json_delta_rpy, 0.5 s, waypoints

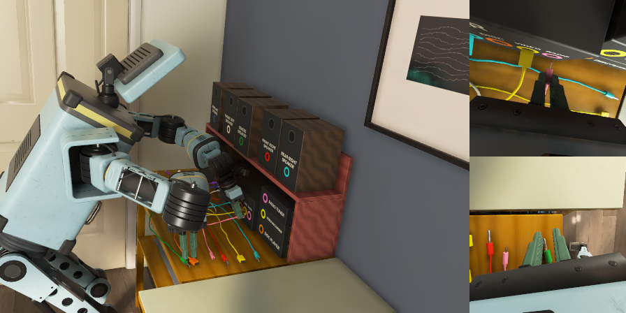R 319 -340 820, 0 -38 -93, -98 -19 7, 19. L 575 -136 820, 37 -14 -92, 0 -99 14, 9. Base. Camera -69 -1401 1537, 41 85 -33, 91 -40 9

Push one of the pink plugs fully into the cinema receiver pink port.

{"left": {"position": {"x": 5.0, "y": 1.1, "z": 1.0}, "grip": 0.00}, "base": {"forward": 0.5, "left": -0.1, "turn_left": 0.0}}
